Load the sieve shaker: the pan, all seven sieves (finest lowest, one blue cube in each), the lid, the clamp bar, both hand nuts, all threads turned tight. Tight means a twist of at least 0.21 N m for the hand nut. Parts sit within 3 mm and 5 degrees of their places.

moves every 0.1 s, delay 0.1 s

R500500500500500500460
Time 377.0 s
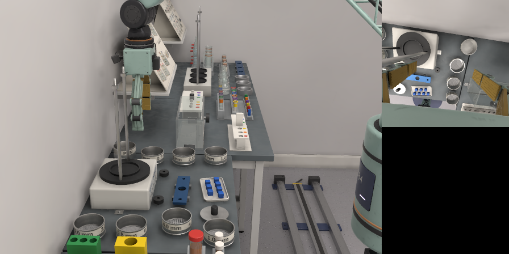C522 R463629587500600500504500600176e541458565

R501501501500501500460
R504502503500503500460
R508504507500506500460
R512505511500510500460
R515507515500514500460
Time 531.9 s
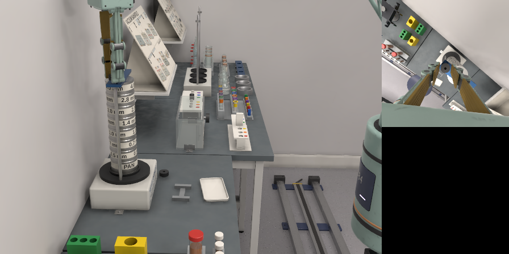C522 R452575534500600500445500584040e558439534

R500500500500457500500
R500500500500457500500
R500500500500457500500
R500500500500457500500
R500500500500457500500
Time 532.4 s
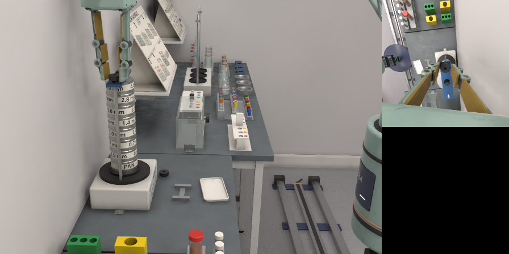C522 R452575534500600500402500521040e558439534

R500500500500458500500
R500500500500458501500
R500500500500457500500
R500500500500457500500
R499500500500458500500
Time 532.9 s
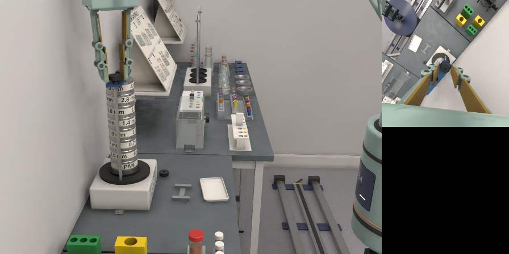C522 R452575534500600500416500446040e558439534

R500500500500458500500
R500499500500457500500
R500500500500465500500
R500500500500481500500
hold
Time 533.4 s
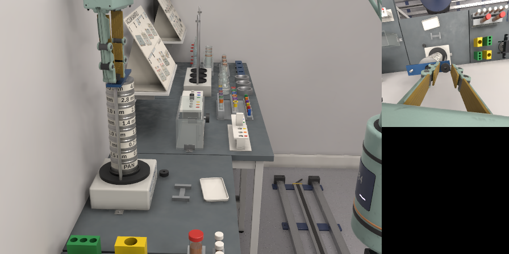C522 R452575534500600500474500403040e558439534

hold
hold
R500500500500501500481
hold
hold
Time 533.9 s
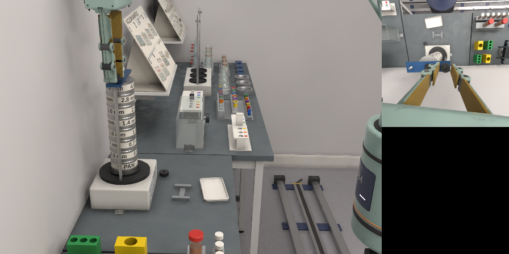C522 R452575534500600500479500402036e558439534

hold
hold
hold
R500500500500508500500
R500500500500524500500
R500500500500537500500
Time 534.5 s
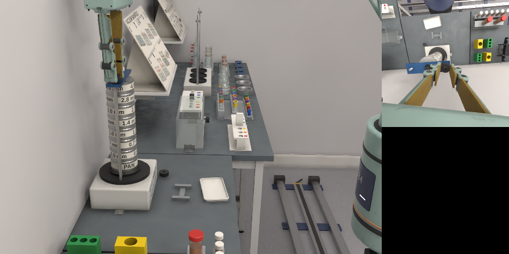C522 R452575534500600500471500404030e558439534

R500500500500542500500
R500500500500543500500
R500500500500543500500
R500500500500543500500
R500500500500543500500
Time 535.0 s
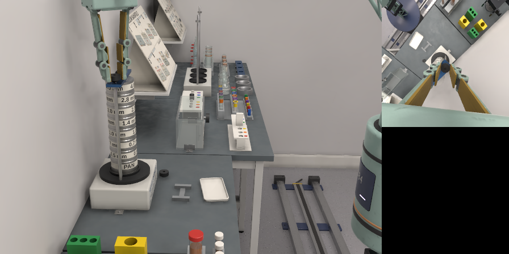C522 R452575534500600500412500452030e558439534

R500500500500542500500
R500500500500543500500
R500500500500543500500
R500500500500543500500
R500500500500542500500
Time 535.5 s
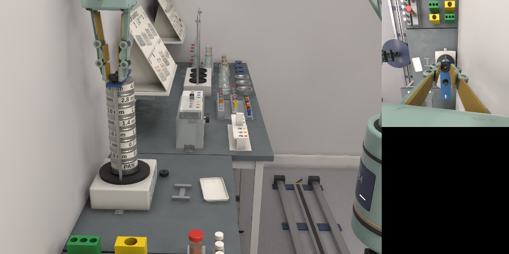C522 R452575534500600500404500527030e558439534

R499500500500543500500
R499500500500543500500
R499500500500543500500
R499500500500543500500
R499500500500543500500
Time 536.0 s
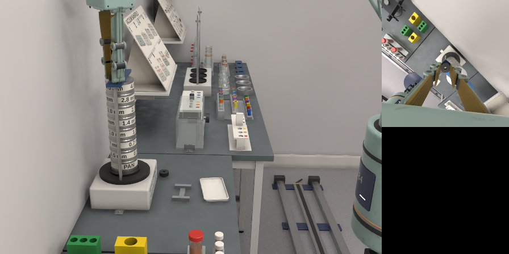C522 R452575534500600500451500587030e558439534

R499500500500543500500
R499500500500542500500
R499500500500542500500
R499500500501543500500
R499500500501543500500
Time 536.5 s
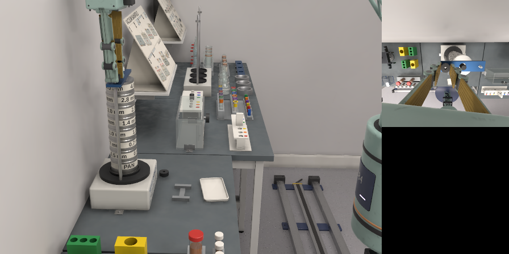C522 R452575534500600500526500597030e558439534

R499500501500543500500
R499500501500543501500
R499500501500543501500
R499500501500543500500
R499500501500543500500
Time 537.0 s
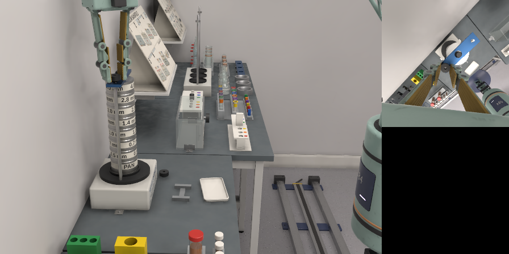C522 R452575534500600500587500550030e558439534

R499500501500542500500
R500500501501542501500
R500500501501543500500
R500500501500543500500
R500500501500543500500
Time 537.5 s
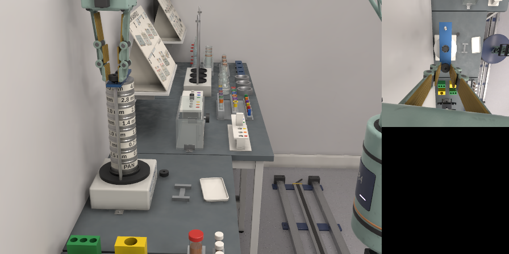C522 R452575534500600500597500474030e558439534

R500500501500543500500
R500500501501543500500
R500500501500542500500
R500500501500542500500
R500500501500541500500
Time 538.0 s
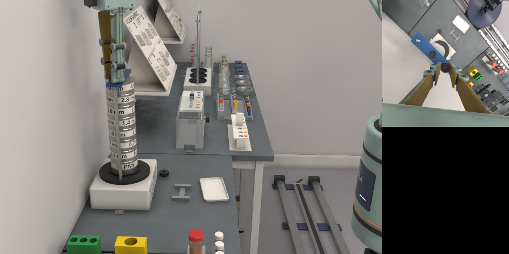C522 R452575534500600500551500414030e558439534

R500500500500527500500
R500500500500511500500
hold
hold
R500500501500500500510
hold
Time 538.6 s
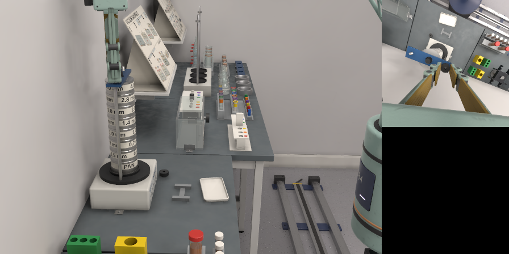C522 R452575534500600500520500402030e558439534

hold
hold
R500500499500498500500
R500500499500484500500
R500500500500468500500
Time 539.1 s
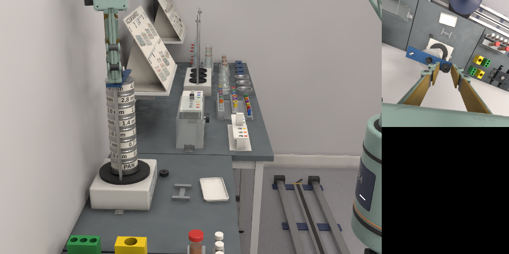C522 R452575534500600500521500402040e558439534

R500500500500459500500
R500500500500457500500
R500500500500457500500
R500500500500457500500
R500500500500457500500
